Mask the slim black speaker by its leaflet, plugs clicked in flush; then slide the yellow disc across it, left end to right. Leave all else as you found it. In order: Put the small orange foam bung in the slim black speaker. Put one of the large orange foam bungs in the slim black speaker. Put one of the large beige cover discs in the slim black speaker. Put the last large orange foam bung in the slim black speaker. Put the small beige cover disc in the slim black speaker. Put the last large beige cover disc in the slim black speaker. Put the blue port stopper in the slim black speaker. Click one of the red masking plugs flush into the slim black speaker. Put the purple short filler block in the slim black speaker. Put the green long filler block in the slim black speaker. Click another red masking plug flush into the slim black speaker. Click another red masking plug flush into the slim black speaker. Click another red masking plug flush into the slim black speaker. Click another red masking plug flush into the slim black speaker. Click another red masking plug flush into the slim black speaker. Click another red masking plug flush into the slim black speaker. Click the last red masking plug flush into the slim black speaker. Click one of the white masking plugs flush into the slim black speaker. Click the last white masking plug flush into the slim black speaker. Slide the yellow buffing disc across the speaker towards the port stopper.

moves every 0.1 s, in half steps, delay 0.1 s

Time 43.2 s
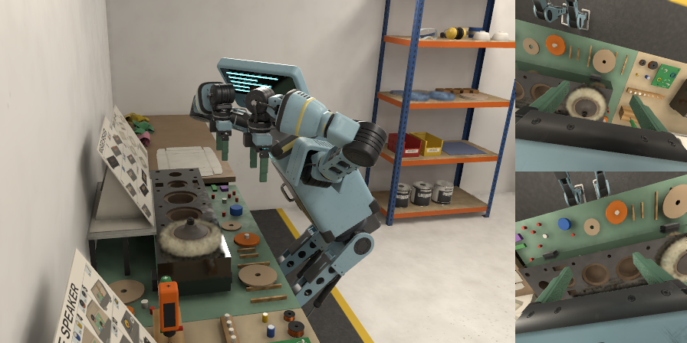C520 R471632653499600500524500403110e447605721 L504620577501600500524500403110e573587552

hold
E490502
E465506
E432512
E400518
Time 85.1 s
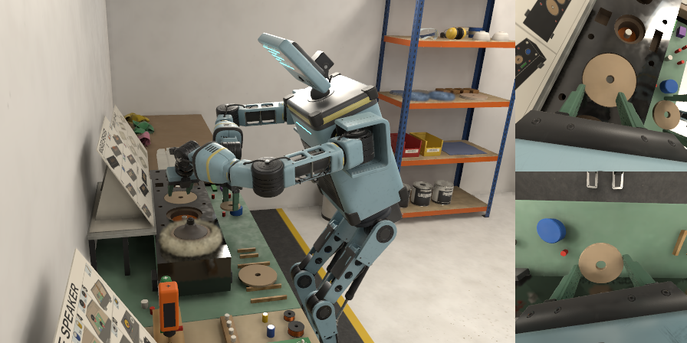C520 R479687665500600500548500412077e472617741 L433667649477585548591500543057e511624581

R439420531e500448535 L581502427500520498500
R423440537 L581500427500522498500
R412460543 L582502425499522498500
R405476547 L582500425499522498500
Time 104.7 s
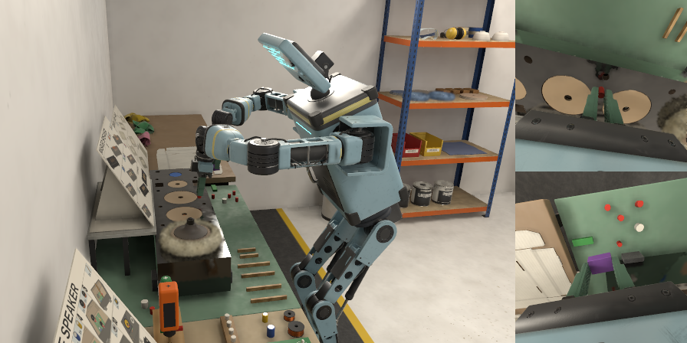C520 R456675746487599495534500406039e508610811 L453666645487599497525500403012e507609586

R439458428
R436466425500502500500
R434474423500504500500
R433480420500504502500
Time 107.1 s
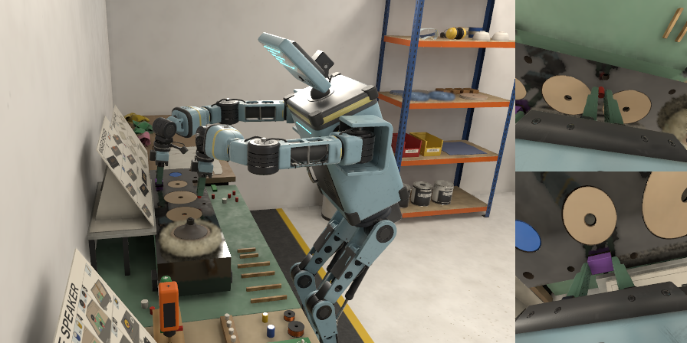C520 R407673688487599497525500403039e471612741 L453666645487599497525500403012e507609586

R500510500
R500510500
hold
hold
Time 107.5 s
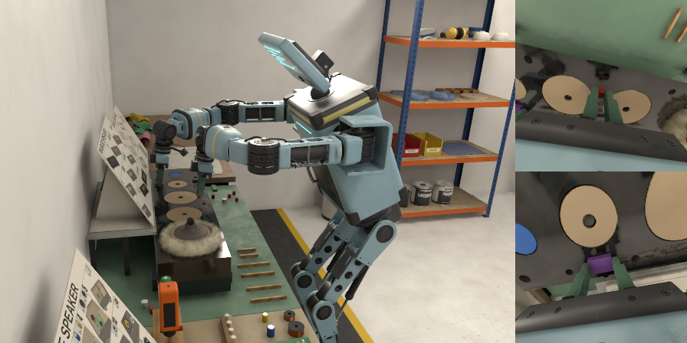C520 R407675688487599497525500403039e471613741 L453666645487599497525500403012e507609586

hold
R500500500500500500510
R500500500500500500509
hold
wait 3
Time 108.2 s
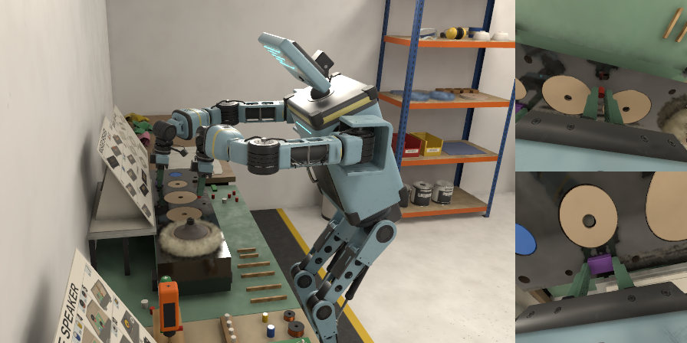C520 R407676688487599497525500403046e471613741 L453666645487599497525500403012e507609586

hold
hold
R500488500
R500468500
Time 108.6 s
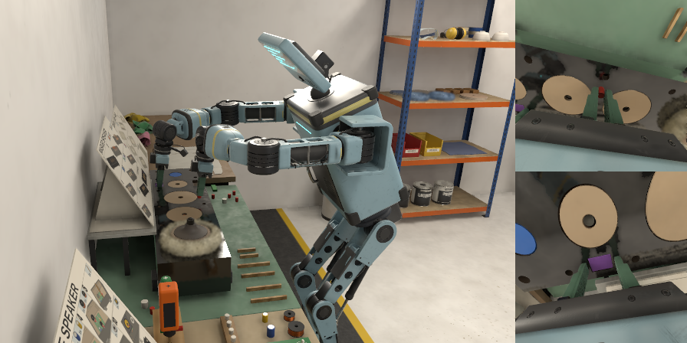C520 R407675688487599497525500403048e471613741 L453666645487599497525500403012e507609586

R500464502
hold
R500496500
hold
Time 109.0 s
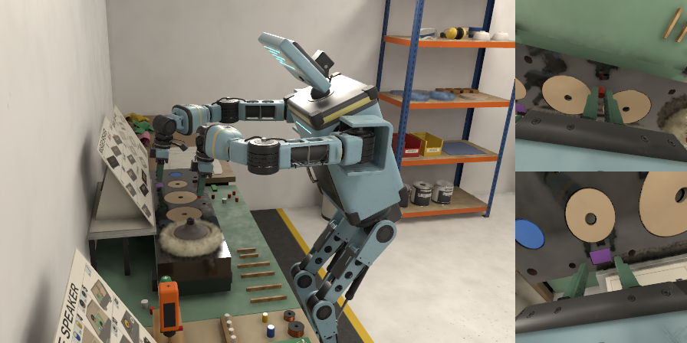C520 R407670688487599497525500403048e471610742 L453666645487599497525500403012e507609586

hold
R512494517500490500500
R525490535500478498500
R533492551500470498500
R538498556501464496486e510492578
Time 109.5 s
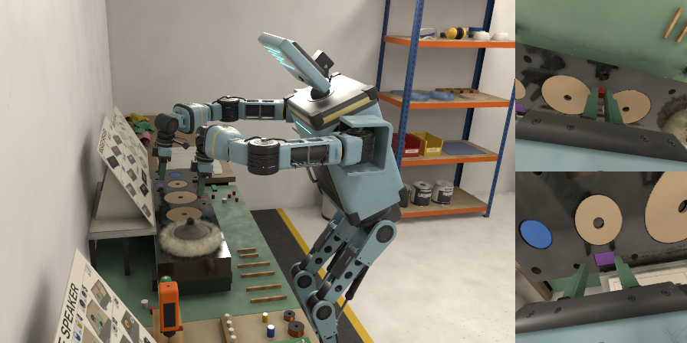C520 R409669691487599496532500405048e471610748 L453666645487599497525500403012e507609586

R541500561501462496500e514492579
R542500559501462496500e517496574
R542500559503462497500
R541502561503462497500
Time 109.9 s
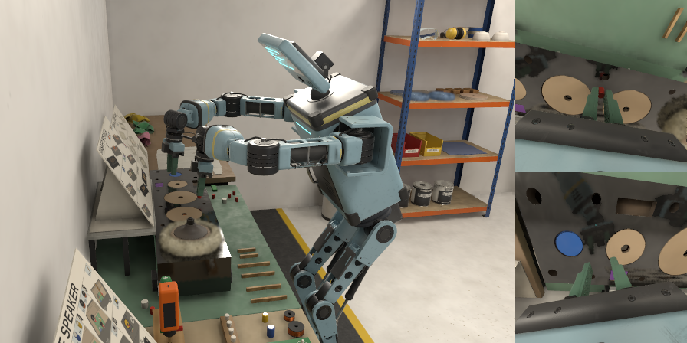C520 R417669703490599494554500416034e474609765 L453666645487599497525500403012e507610586

R541500561503462497500
R541500559503462497500
R542502559503464497500
R539502561503464497500
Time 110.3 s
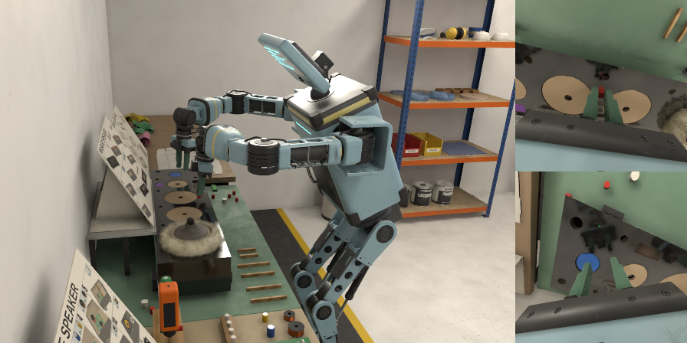C520 R427669717494600494578501438034e480609779 L453666645487599497525500403012e507610586

R539500561502462499500
R539500561502462499500e539494554
R541504561502462499500e536492548
R541506559502462499500
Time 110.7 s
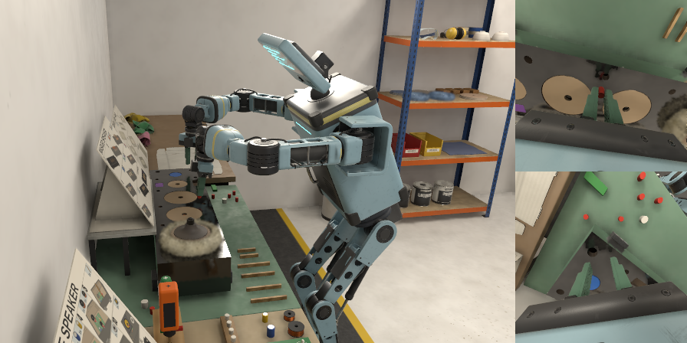C520 R436669731497600495593500462034e488609792 L453666645487599497525500403012e507609586

R540508559504464499500
R539510561504464499500
R539520561504462499500
R539530561502462499500
